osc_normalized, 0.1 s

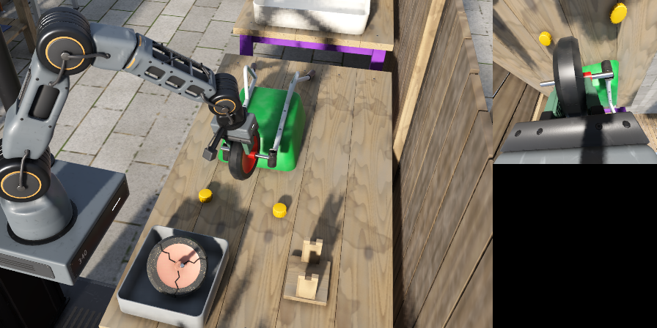R 464 283 214, 15 28 -95, -98 14 -11, 30. Camera 722 -634 1026, -19 71 -68, 96 27 1

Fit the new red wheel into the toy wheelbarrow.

[0.005, 0.079, -0.028, 0.028, 0.041, 0.080, 0.60]
